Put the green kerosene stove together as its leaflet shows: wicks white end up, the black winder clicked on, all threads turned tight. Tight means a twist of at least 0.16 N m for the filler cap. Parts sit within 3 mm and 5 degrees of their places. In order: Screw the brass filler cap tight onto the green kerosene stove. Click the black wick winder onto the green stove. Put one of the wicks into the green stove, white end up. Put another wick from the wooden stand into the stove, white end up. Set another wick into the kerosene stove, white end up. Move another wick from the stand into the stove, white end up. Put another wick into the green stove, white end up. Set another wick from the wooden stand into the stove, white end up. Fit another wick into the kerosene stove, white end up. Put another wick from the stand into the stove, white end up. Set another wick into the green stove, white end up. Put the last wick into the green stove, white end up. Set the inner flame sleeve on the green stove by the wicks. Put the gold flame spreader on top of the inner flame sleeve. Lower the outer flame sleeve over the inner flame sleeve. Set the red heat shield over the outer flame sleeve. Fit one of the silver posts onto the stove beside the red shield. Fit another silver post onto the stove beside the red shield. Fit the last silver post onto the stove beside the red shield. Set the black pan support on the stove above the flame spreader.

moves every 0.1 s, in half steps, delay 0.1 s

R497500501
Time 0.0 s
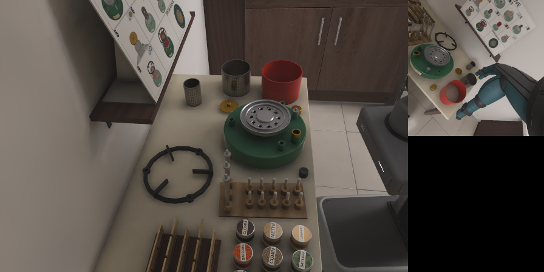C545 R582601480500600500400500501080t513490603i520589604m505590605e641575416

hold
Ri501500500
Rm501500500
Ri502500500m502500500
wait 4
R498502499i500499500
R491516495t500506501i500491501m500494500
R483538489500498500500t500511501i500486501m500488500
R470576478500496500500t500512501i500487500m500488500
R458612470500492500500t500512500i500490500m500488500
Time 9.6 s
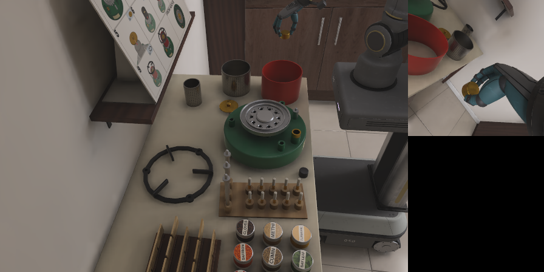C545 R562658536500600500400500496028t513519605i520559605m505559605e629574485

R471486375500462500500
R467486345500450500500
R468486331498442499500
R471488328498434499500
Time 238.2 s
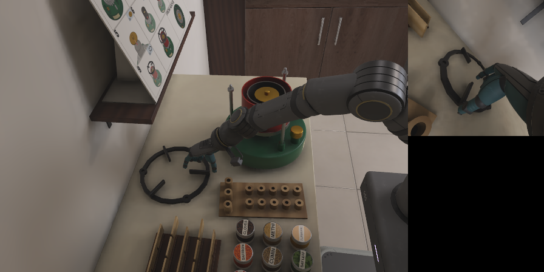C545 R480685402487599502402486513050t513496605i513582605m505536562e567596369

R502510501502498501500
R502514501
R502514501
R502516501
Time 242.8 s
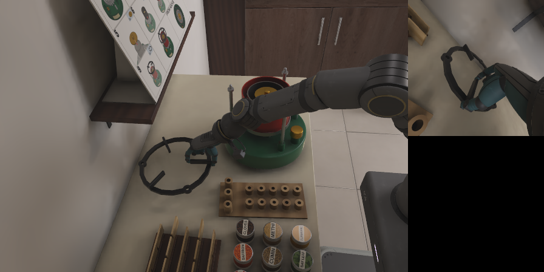C545 R482675402486599502402486513038t513505605i514573606m505538553e572591366

R557390485501500503500
R567396486501502504500
R574402489
R583408494
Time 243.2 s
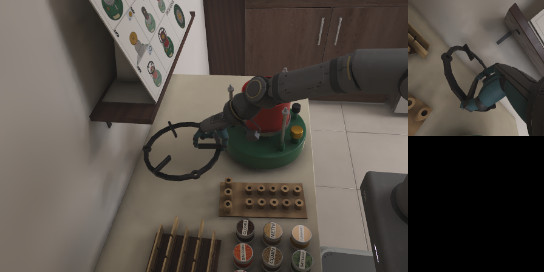C545 R491657399486599502402485513038t513505605i514573606m505538553e585582362

R588414498
R592418506
R595424513501502503500
R596430522
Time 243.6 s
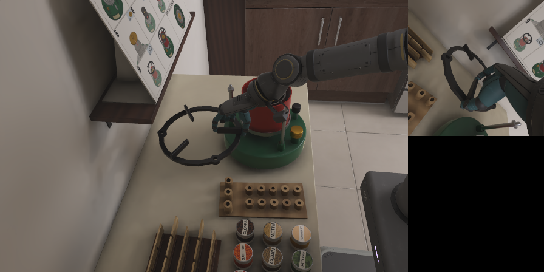C545 R505643398485599502402484514038t513505605i514573606m505538553e603575362

R597434531501502504500
R596440541
R595444549
R594454558
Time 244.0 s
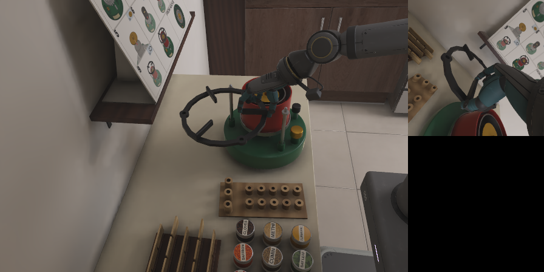C545 R520632403483599502403483515038t513505605i514573606m505538553e623575366

R589460565501502503500
R583472571e553516511
R575480574t503529496i501472495
R566494575
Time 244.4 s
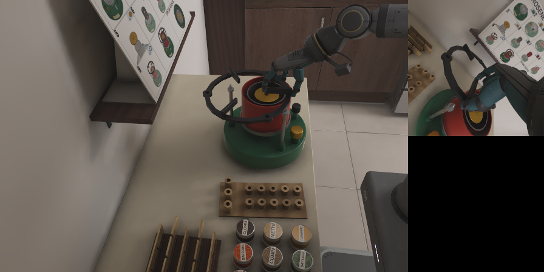C545 R536626413482598503403482516038t513505605i514573606m505538553e634577367

R557504572
R544514561499502502500
R534518553
R522522538
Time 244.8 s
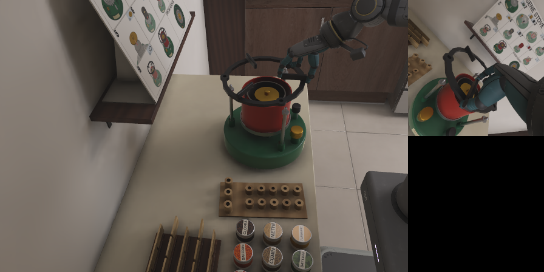C545 R546626425482598503403482516038t515505605i512573605m505538553e638578370

R515522529t500530496
R508518518
R504512512
R502506505501500503500
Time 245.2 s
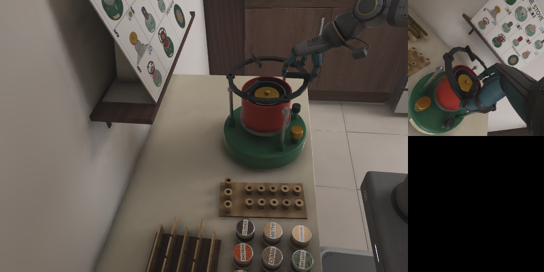C545 R549630430482598502403482516038t515505605i512573605m505538553e637579372

R499502502
Rt499530495
R497498501501500503500
hold
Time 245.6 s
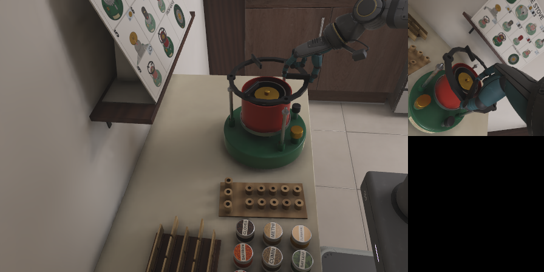C545 R549631431482598503403482516038t514505605i512573605m505538553e637579373

Rt500529496
R500498500
hold
hold
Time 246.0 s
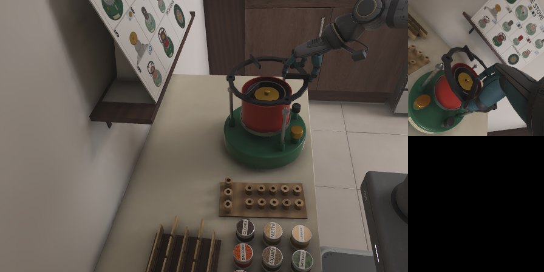C545 R549631431482598503403482516038t512505605i512573605m505538553e637579373

hold
R498508499501500504500
R498520499
R498522499
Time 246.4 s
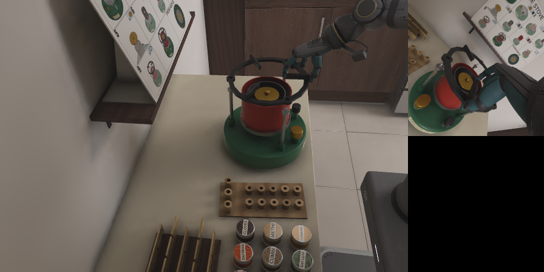C545 R549631431482598503403481516038t512505605i512573605m505538553e638579373

R498518499
R498516499
R498518499
R498520499
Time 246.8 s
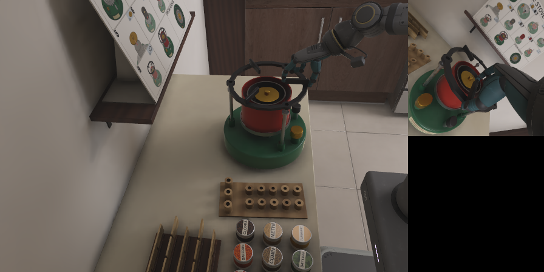C545 R549635431481598503403481516038t512505605i512573605m505538553e638580374

R500516500
R499510502
hold
Rt503530496
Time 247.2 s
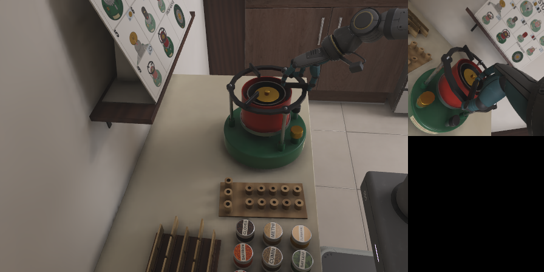C545 R549639431481598503403481516038t511505605i512573605m505538553e638580375

hold
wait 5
R498500499500498500500t501515499i501486499
R498498499t499500500i500499500
Rt500499500i500501500
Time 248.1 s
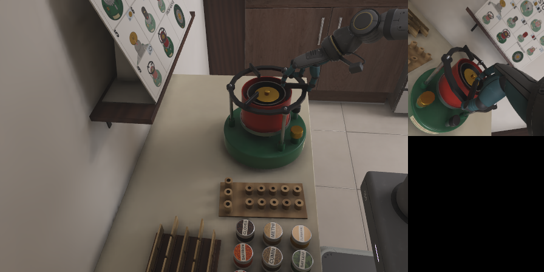C545 R549639431481598503403481516038t512504605i512573605m505538553e638580375

R497496501t500499500i500501500
R497484501t500499500i500502500
R497468501t500498500i500502500
R500450500t501493500i501508500m500499503
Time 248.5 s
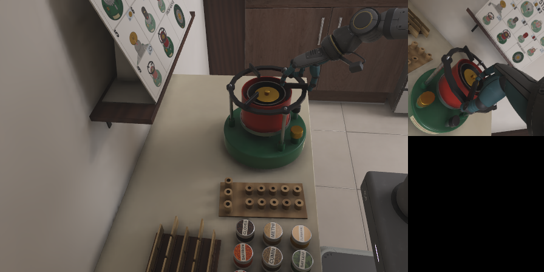C545 R549638431481598503403481515043t512501604i512576605m505538553e638580375

R501436496499500496500i501507500m500499506
R514416486498500489500t501497500m500499506
R530402470497500480500m500500505
R550406450496500475500m500500504
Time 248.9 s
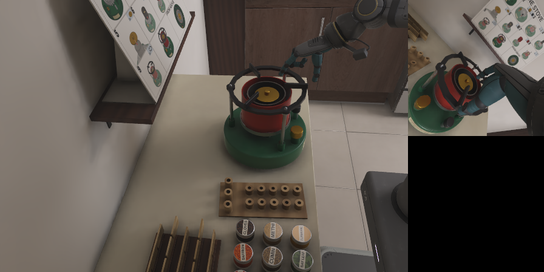C545 R550628430483598503403482515052t513495604i513583605m505536558e638579372

R562420440495500473500
R556442446495500479500
R540460461497500484500
R520476480
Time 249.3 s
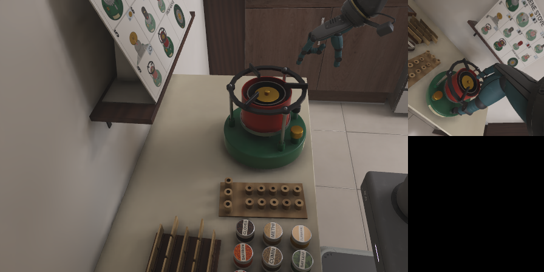C545 R559614421496600501401496516051t513496604i513583605m505536562e641579364

hold
hold
hold
hold
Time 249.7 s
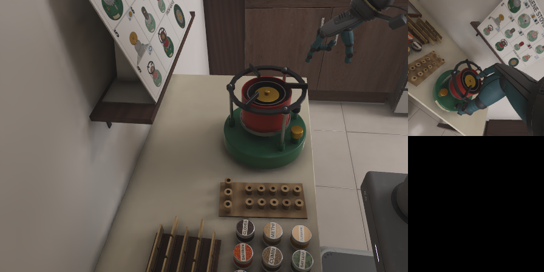C545 R562611419499600501401499516051t513496604i513583605m505536562e643580363

hold
hold
hold
hold
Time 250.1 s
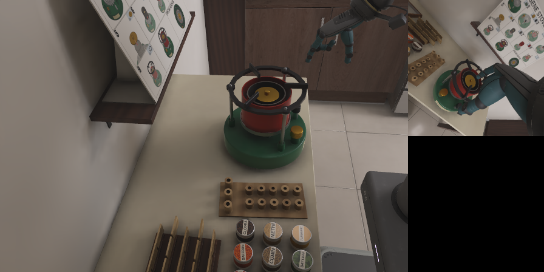C545 R562611419500600500401500516051t513496604i513583605m505536562e642580363

hold
hold
hold
hold
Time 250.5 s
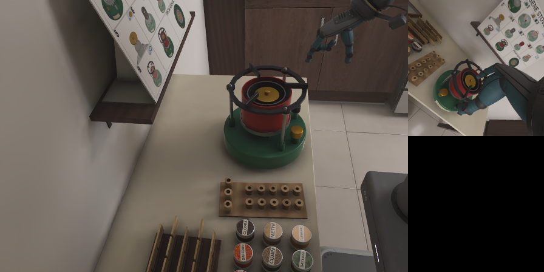C545 R562611419500600500401500516051t513496604i513583605m505536562e642580363

done
